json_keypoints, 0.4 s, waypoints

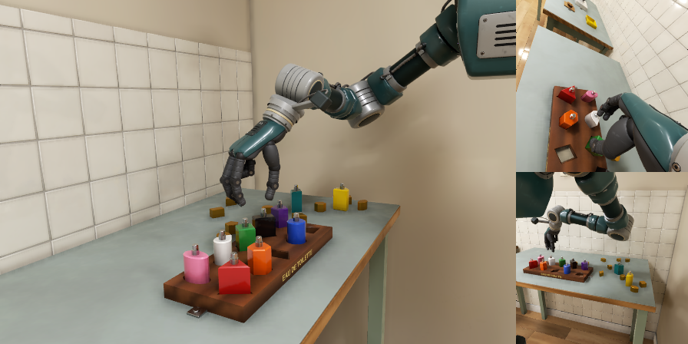R 422 173 148, 1 -1 -100, 58 81 0, 43, tips 15 18 124, 24 76 126, 6 76 125, -10 41 63, -22 40 57. Base. Camera 84 750 316, 49 -85 -18, -87 -49 -3
{"arm": {"points": [420.4, 174.8, 268.3, 403.7, 147.3, 148.4, 440.6, 198.7, 148.2], "thumb": [15.4, 17.6, 124.4], "index": [23.7, 75.8, 125.7], "middle": [6.4, 75.8, 125.2], "ring": [-9.8, 40.9, 63.0], "little": [-21.9, 39.8, 57.3]}, "base": [0.0, 0.0, 0.000]}

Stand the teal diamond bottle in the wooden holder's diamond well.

{"arm": {"points": [455.6, 23.5, 268.6, 434.0, -0.3, 148.6, 479.7, 43.8, 148.5], "thumb": [15.5, 17.1, 124.3], "index": [24.4, 76.0, 124.9], "middle": [6.4, 75.9, 125.1], "ring": [-9.8, 39.9, 65.9], "little": [-21.3, 38.6, 60.0]}, "base": [0.1, 0.0, 0.000]}
